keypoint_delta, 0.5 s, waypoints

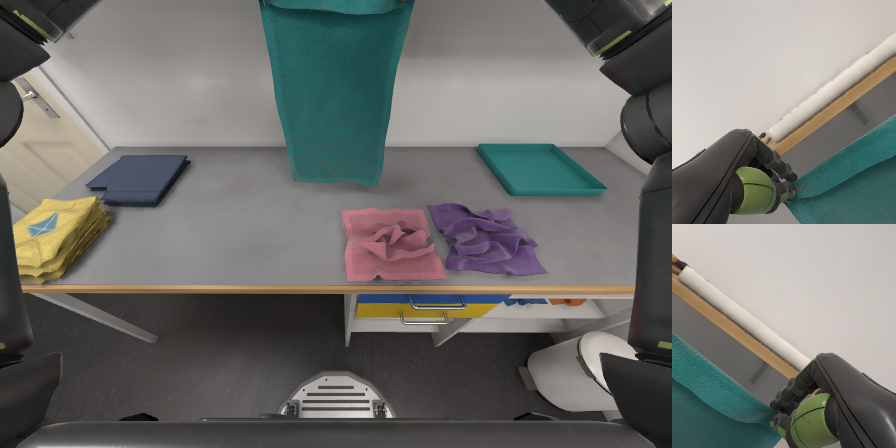R 125 24 598, -6 76 64, -6 -65 76, 1, tips 15 35 124, 22 51 126, 5 51 127, -13 47 122, -27 49 110. L -129 20 599, 6 76 64, -6 65 -76, 0, tips 15 -43 125, 22 -56 127, 1 -52 127, -13 -47 121, -28 -49 109. Base. Head 0 49. Camera 1345, 0 75 66, 100 0 0

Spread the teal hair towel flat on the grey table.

R498501500501497504501503497t506544475i496472485m500485491r500500500l500500500 L496501500501500500501500500t506455471i496530485m505515492l500500500 B500641500 E500500
